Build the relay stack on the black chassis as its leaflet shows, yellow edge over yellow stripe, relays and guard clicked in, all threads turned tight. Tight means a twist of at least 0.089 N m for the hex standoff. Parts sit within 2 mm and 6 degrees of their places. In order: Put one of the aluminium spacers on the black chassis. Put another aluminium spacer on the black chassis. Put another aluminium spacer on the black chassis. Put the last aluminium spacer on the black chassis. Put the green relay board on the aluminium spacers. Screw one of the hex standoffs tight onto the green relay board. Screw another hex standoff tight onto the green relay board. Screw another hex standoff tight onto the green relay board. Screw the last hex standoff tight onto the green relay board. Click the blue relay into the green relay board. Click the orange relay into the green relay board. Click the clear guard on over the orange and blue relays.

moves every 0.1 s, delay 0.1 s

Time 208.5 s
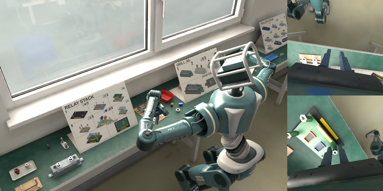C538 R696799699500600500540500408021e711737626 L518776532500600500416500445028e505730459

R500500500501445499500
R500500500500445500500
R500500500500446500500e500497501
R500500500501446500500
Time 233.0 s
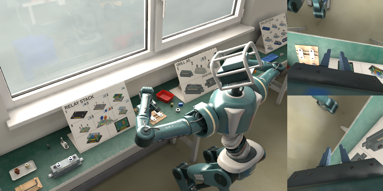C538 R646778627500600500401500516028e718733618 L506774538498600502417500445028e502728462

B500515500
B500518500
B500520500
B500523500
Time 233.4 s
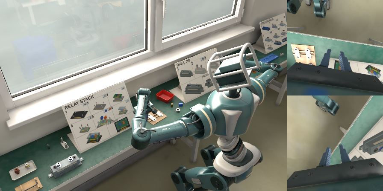C538 R639778622500600500401500516028e713733614 L499774533499600502417500445028e496728458

B500526500
B501529500
B501531500
B500533500
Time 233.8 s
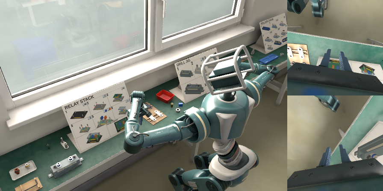C538 R631778616500600500401500516028e703733607 L491774527499600502417500445028e486728451

B500534500
B500536500
R499500500 B500537499
B500539499
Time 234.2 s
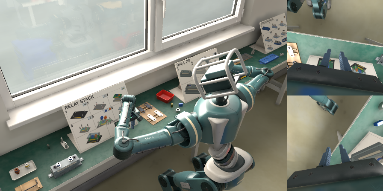C538 R619778608500600500401500516028e690733598 L479774518499600502417500445028e474728442

B501539500
B501540500
B500540500
B500540500
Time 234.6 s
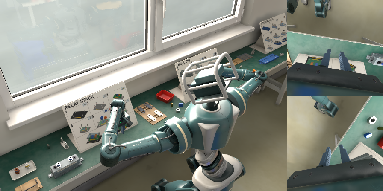C538 R605778598500600500401500516028e677733588 L465774508499600502416500445028e460728432

B500539500
B500539500
B500538500
B501537500
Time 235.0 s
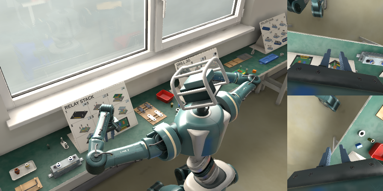C538 R592778587500600500401500516028e663733578 L451774498499600502416500445028e446728422

B501535500
L500500500 B500533500
B500531500
B500529499
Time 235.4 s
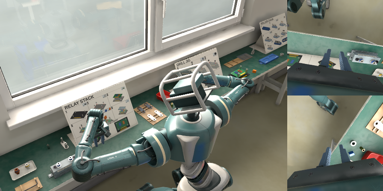C538 R579778579500600500401500516028e652733569 L439774489499600502416500445028e435728414

B500527499
B500525500
B500522500
B500519500
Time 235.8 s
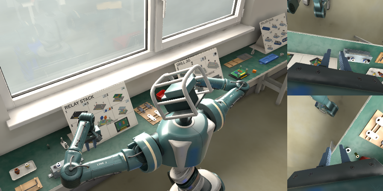C538 R570778572500600500401500516028e643733563 L430774483499600502416500445028e426728407

B500516500
B501513500
B501509500
B500506500
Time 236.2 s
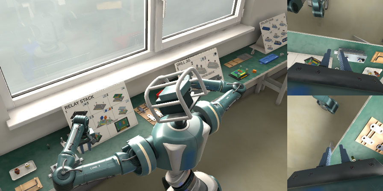C538 R565778568500600500401500516028e638733560 L425774479499600502416500445028e421728404

hold
hold
hold
hold
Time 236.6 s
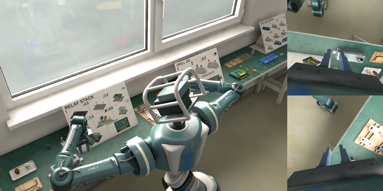C538 R564778568500600500401500516028e638733559 L424774479499600502416500445028e421728404

hold
L493501504
L484503508501500500500
L472505515502500501500
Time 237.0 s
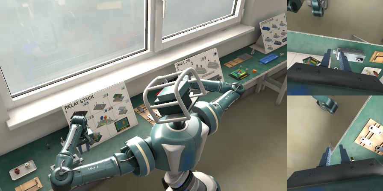C538 R565778568500600500401500516028e638733559 L422775480499600502416500445028e420728405

L462507520
L456507524502499502500
L453508525503499502500
L453508526503500502500e493494527
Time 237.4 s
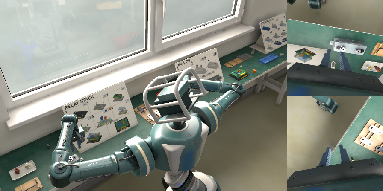C538 R564778568500600500401500516028e638733559 L406777488497600505417500444028e417726413

L452508526503500502500e494492528
L453507526503500503500
L453507525503499503500
L453508526
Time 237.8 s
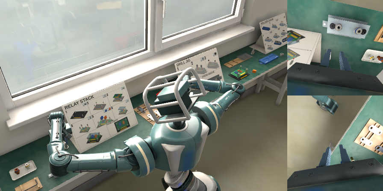C538 R564778568500600500401500516028e638733559 L386781499495599509417501444028e415724427

L453508526502500502500
L456510525503500503500
L460512522
L471513516502500502500
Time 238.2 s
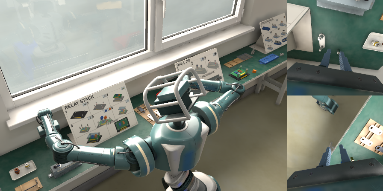C538 R564778568500600500401500516028e638733559 L366785509492599512417500444028e414727445

L483513511
L493510505
L498506503
hold
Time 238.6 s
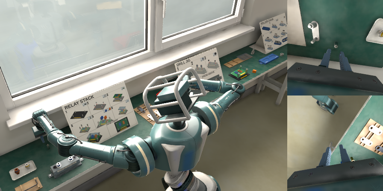C538 R564778568500600500401500516028e638733559 L360790513491599513417500444028e415730451

hold
hold
L500503499500501500500
L500507498500504500500
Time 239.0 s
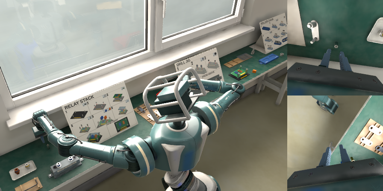C538 R564778568500600500401500516028e638733559 L360790513491599513417500444028e415730451

L501514496500507500500
L501518496500509500500e499506497
L501521497500508500500e499506500
L500521500500505500500
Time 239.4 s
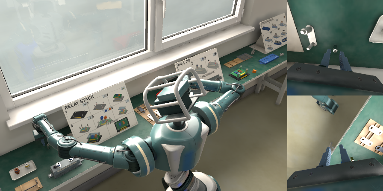C538 R564778568500600500401500516028e638734559 L360797512493599514411500454028e415733450

L500517502
L499512502
L499506501
hold
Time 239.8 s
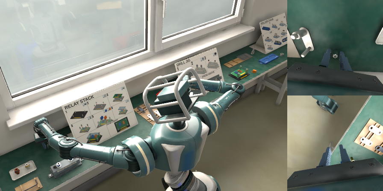C538 R564778568500600500401500516028e638733559 L360803512493599514410500455028e415736452

hold
L500500500500500500472
hold
hold
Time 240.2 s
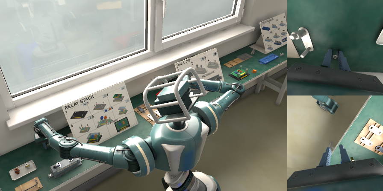C538 R564778568500600500401500516028e638733559 L360803512493599514410500455013e415736452

hold
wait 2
L501496498
L502493496
L502495495
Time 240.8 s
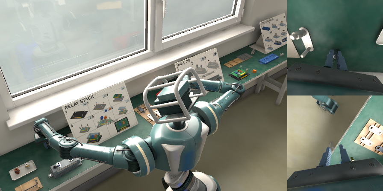C538 R564778568500600500401500516028e638733559 L360802512493599514411500455012e415735450

L502500495
L502503497
L501503498
L500503499
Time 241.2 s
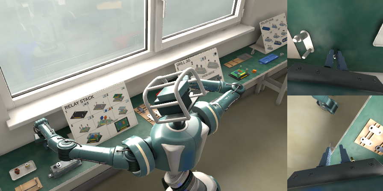C538 R564778568500600500401500516028e638733559 L361802510493599514410500455012e414735448

L500503500
hold
L500501500
hold
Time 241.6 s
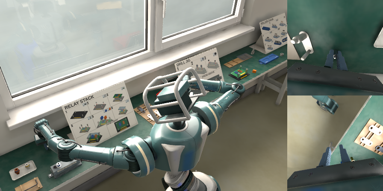C538 R564778568500600500401500516028e638733559 L361803510493599514411500455012e414735448

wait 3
L500501500
hold
hold
L500501500500500500516
hold
hold
L500500500
L500500500499500500500
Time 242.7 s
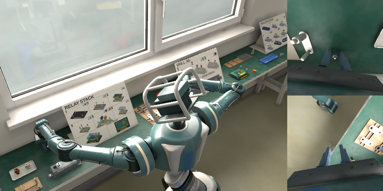C538 R564778568500600500401500516028e638733559 L361803510493599514411500455028e414735448

L500500500497500499500
L500501500494500497500
L500501500492500496500
L501500500492500496500
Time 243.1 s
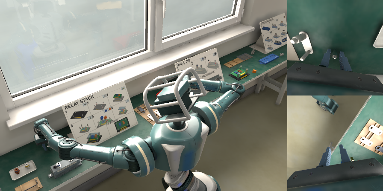C538 R564778568500600500401500516028e638733559 L361804510496600508410500455028e416736455

L501500500493500497500
L500500500496500498500
L500500500
hold
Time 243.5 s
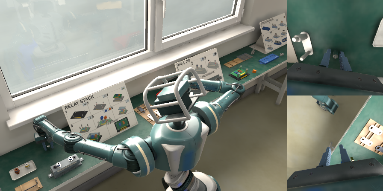C538 R564778568500600500401500516028e638733559 L361804510500600500410500455028e418738463

hold
L500500500500500500472
hold
hold
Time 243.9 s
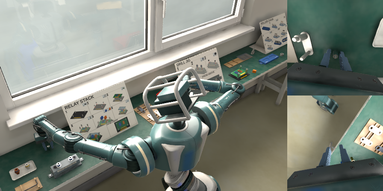C538 R564778568500600500401500516028e638733559 L361804510500600500410500456021e418738463

hold
hold
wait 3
L500496500
L500491500
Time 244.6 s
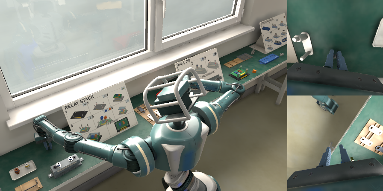C538 R564778568500600500401500516028e638733559 L361803510500600500410500456012e418737462

L499482499
L501473499
L510462498500497500500
L520457496500494500500e492470470
